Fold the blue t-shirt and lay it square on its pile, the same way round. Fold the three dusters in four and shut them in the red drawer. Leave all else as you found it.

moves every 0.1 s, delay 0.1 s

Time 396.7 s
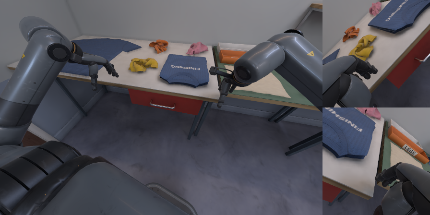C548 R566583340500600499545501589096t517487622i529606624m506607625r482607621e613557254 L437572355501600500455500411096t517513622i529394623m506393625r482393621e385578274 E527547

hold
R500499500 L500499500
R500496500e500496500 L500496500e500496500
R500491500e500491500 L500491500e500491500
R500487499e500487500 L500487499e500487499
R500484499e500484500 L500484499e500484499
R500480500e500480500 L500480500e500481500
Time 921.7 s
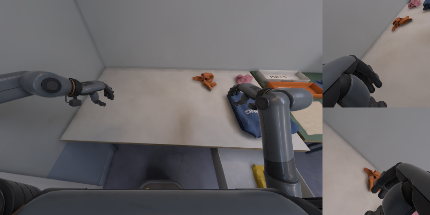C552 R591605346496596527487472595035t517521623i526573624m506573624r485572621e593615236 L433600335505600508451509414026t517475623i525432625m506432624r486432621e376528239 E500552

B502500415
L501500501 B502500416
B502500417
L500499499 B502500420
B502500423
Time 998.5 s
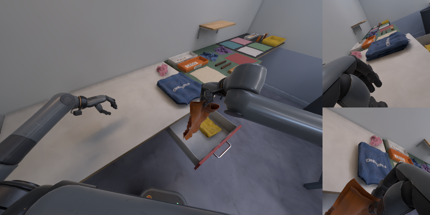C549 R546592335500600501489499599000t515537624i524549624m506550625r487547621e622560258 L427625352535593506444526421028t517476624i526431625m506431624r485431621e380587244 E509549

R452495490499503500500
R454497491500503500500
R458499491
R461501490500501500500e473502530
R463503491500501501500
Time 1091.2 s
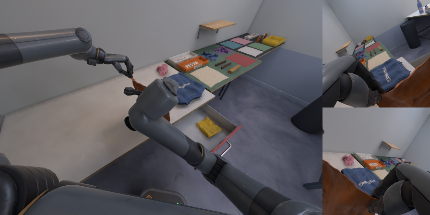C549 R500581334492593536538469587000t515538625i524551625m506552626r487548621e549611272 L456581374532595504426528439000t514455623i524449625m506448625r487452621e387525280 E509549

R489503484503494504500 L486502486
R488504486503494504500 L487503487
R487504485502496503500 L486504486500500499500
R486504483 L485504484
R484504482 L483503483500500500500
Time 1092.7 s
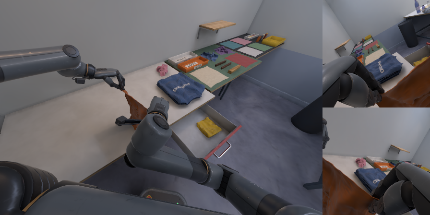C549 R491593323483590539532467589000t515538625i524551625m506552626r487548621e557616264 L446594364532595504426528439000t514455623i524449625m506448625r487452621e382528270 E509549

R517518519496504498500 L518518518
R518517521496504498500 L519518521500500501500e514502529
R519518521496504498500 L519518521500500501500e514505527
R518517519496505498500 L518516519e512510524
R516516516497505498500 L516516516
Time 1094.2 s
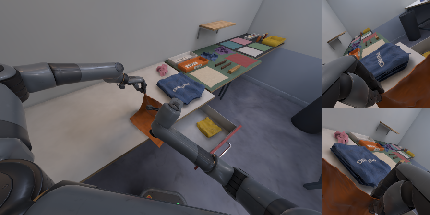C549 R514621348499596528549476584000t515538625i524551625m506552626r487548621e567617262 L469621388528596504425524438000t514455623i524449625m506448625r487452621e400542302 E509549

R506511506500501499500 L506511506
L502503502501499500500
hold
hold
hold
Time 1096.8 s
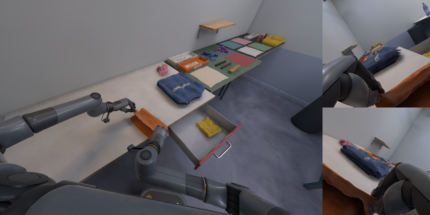C549 R496642323511587549542452577000t515538625i524551625m506552626r487548621e565622251 L452642364545587521434548442000t514456623i524450625m506448625r487452621e381571272 E509549

hold
R501500500500500500500
hold
hold
L500500499
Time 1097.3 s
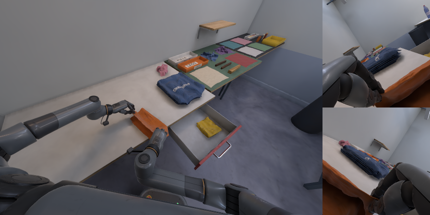C549 R496645322512586550542450576000t515538625i524551625m506552626r487548621e565622250 L451645363546586522435550443000t514456623i524450625m506448625r487452621e381575269 E509549

R500499499
hold
hold
hold
hold
R497505496502501498500 L499505498503500499500
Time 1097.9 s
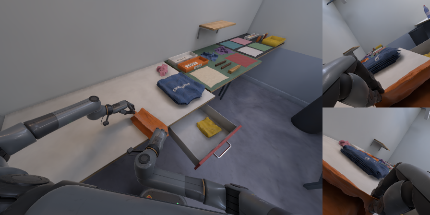C549 R496644322512586550542450576000t515538625i524551625m506552626r487548621e565622250 L451645363546586522435550443000t514456623i524450625m506448625r487452621e381575269 E509549

R495510493503501497500 L497510496505499499500
R494512492503501496500 L495512494505498498500e503523483
R496511493503501496500 L495511495506498498500e504523482
R497511494503501496500 L496510495505498498500e505522483
R497509495503501496500 L497509497505498498500e506521485
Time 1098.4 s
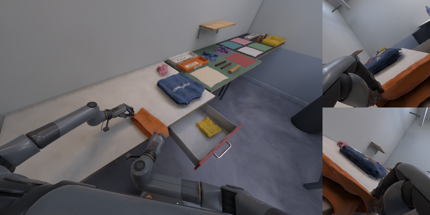C549 R494649319518582554540444572000t515538625i524551625m506552626r487548621e562622250 L449650361548582530438556446000t514455623i524450625m506448625r487452621e382583263 E509549

R497509496503501496500 L497509497505498498500e508521486
R498507496503501497500 L497507498504499498500e508519487
R499504498501501498500 L498504499503499498500e506512492
L499502499e502504497
L500500500500500500500
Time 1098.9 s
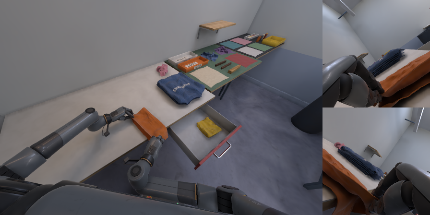C549 R493653318524579557538438569000t515538625i524551625m506552626r487548621e558623249 L448653360550578537441562448000t514455623i524449625m506448625r487452621e386593256 E509549

hold
hold
hold
hold
hold
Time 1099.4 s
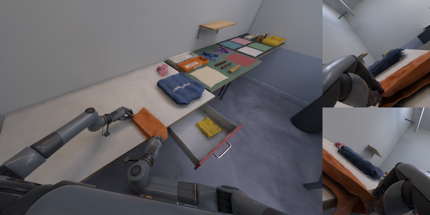C549 R493653318524579557538439569000t515538625i524551625m506552626r487548621e558623249 L448653360550579537441562448000t514455623i524449625m506448625r487452621e385592256 E509549

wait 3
Rt506537481i498479490m500489493r500502500 Lt507470484i498520491m500509495r500498500
R500500499t504517492i500496497m500500496r499508500 Lt504490494i500504497m500498498r499490501
Rt502495498i501512499m500511498r498521502 Lt503512500i501488500m500488501r499485500
Rt502487500i501516500m500515500r499515500 Lt503519501i502484501m500487500r499484500
Rt502483500i502516499m500514500r499508499 Lt503521501i502482499m500487500r499490499
Rt500490501i501508500m500507500r500504499 Lt501511501i501491500m500494500r499494500
Ri500502500m500501500 Lt500503500
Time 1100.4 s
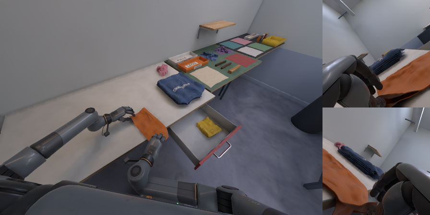C549 R493653317524579557538439569022t517528623i525566625m506567625r486565621e558623249 L448653360550579537441562448021t517472623i525434625m506434624r486435621e385592256 E509549

Li500501500
Rt500501500
R500499500 L500499499
R499499499 L499499499
R499499499 L499499499
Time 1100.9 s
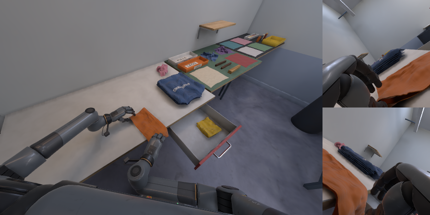C549 R493653317524579557538439569027t517525624i525568625m506568625r486568621e558623249 L448653360550579537441562448027t517475623i525432625m506432625r486432621e385592256 E509549

R499499499 L499499499
R499498499t500499500m500501500 L499498499t500501500i500499500m500499500r500498500
R497498495500499500500t500494500i501506500m500506500r499506500 L497497495499500502500t500506500i501493500m500493500r499492500e497497495
R494499490500498499500t500493500m500507500r499507500 L493496491497500504500e493491491
R494498486500497499500 L491495488497499506500
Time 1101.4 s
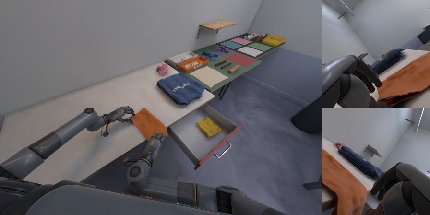C549 R491652316523579557537439570033t517522624i526572625m506572625r485572621e558623248 L447652358548580536440560447034t517478623i526428625m506428625r485427621e384590253 E509549

R495498484500496499500t499500500i500499500m500499500r500499500 L491494486496499506500t500501500i500500501m500501500r500500499
R499498484500493499500t500496500i500504500m500504500r500504500e511503490 L498492489495500507500t500505500i500496500m500496500r500496500
R504497487501490499500t500491500i501510500m500509500r499509500 L507490495494500509500t500510500i501491500m500490500r499491500
R507497491501489500500t500490500i501511500m500511500r499511500 L512489499494499509500m500491500
R507497494501490500500t500493500 L512490501494499508500
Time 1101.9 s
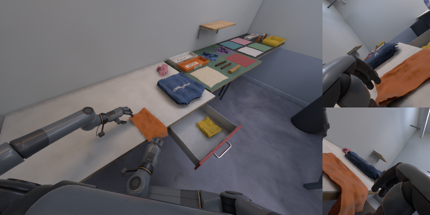C549 R491651309518578560528438573046t517516624i526578625m506578625r485578621e563623246 L445648354538587530434548443047t517485623i526421625m506421625r485421621e378576256 E509549

R507498495501492499500 L512493501495500507500
R506498495501493499500 L510493502496499506500
R504499496500494500500 L510495501497499504500
R504499498500496500500 L509497500497500503500
R503499498501496500500 L505498499497500503500
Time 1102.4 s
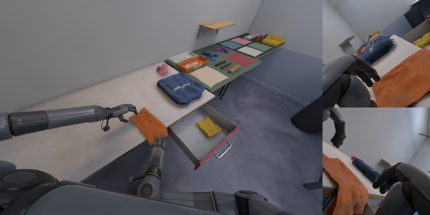C549 R493650306510577563516437576060t517509624i527585625m506585625r484585621e574621246 L450644354527593524430536438057t517490623i527416625m506416625r484416621e379553272 E509549

R503499498501496499500 L502497501498499503500
R503499498500496499500 L505498500497499503500
R503500498500496500500 L506498500497500503500
R505500498501494500500t500495500i500504500m500504500r500504500 L507498502497500504500
R508500498502491500500t500491500i501509500m500509500r499509500 L511501503496500505500
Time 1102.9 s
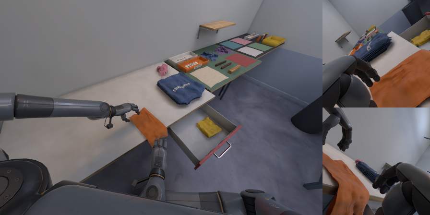C549 R495649305505577564509436576060t517509624i527585625m506585625r484585621e581619247 L452643354522596519429529436058t517490623i527416625m506416625r484416621e386538285 E509549

R511500498502488500500e528484509 L515502505495500506500
R512501498502487499500 L518504505494499507500
R513501499503487499500 L517505506494499507500
R513502500503487500500 L516505505494500507500
R512502501502486500500 L514507504494500507500
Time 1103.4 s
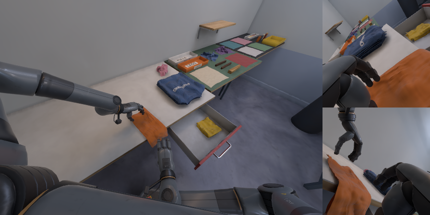C549 R500650304492574567494433574077t517500624i528593625m506594625r483594621e593612250 L459644357512599511428516433058t517490623i527416625m506416625r484416621e400528299 E509549

R512502502502487499500 L512508503494499506500e542486522
R512503503503486499500 L509509502495499505500
R511504504503485501500 L506510502497500504500
R511505505503484502500e519472514 L503514501498500503500
R511506506503484501500e515472516 L502517500499500502500e515509509
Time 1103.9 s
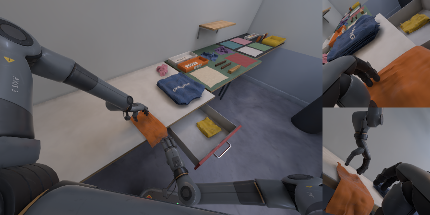C549 R506651305475571566475429566078t517500624i528594625m506594625r483594621e605599254 L464648359502600502427503432058t517490623i527416625m506416625r484416621e419523309 E509549

R510505506503487501500 L501516500499500501500e513509508
R506503503501493501500 Le507505504
hold
L500499499
hold
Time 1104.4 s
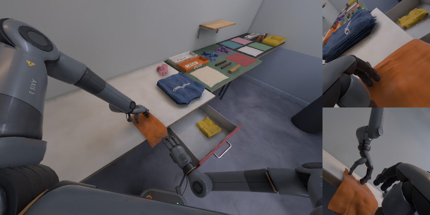C549 R509653306462568563465427558078t517500624i528594625m506594625r483594621e610590259 L465654359500600500427500432058t517490623i527416625m506416625r484416621e424526312 E509549

hold
L500502500
L500504500
L500505500
L500504500
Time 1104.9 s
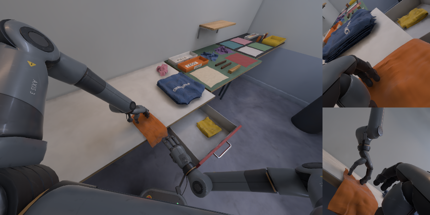C549 R509653307462568563465427558078t517500624i528594625m506594625r483594621e610590259 L465654359500600500427500432058t517490623i527416625m506416625r484416621e424527312 E509549

L498502502
L495500505
L494500506
L494500506
L494500505
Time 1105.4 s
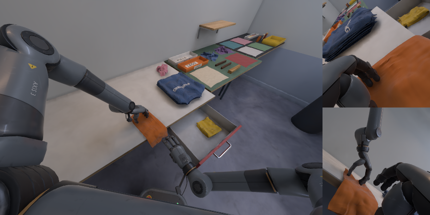C549 R509653307462568563465427558078t517500624i528594625m506594625r483594621e610590259 L463656361500600500427500432058t517490623i527416625m506416625r484416621e422529312 E509549

L494500506
L494500506
L494500505
L494499505
L494499506
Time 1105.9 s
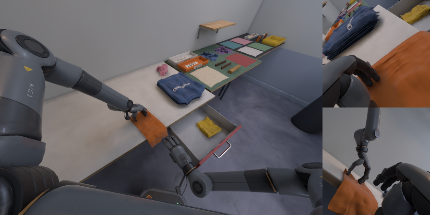C549 R509653307462568563465427558078t517500624i528594625m506594625r483594621e610590259 L460656363500600500427500432058t517490623i527416625m506416625r484416621e419530311 E509549

hold
L499500501
hold
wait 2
L500502500
L500503500
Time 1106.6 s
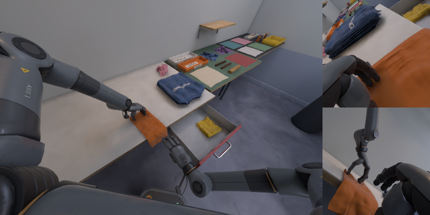C549 R509653307462568563465427558078t517500624i528594625m506594625r483594621e610590259 L459656365500600500427500432058t517490623i527416625m506416625r484416621e417531311 E509549

L500503500
L500503500
L498503501m500499500
L495503504
L493503505
